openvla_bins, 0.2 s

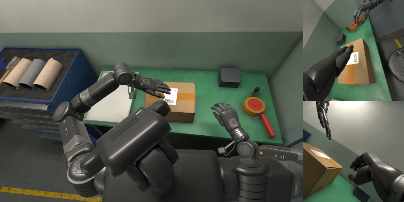R 315 49 826, -21 -33 92, -29 -88 -38, 16, tips 15 31 124, 21 63 126, 4 62 125, -12 62 122, -28 65 109. L -6 -16 850, 3 55 83, -97 22 -10, 29, tips 55 -104 74, 27 -143 97, 5 -153 102, -17 -145 97, -40 -123 85. Base. Camera 945, -12 -53 -84

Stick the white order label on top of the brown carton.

done
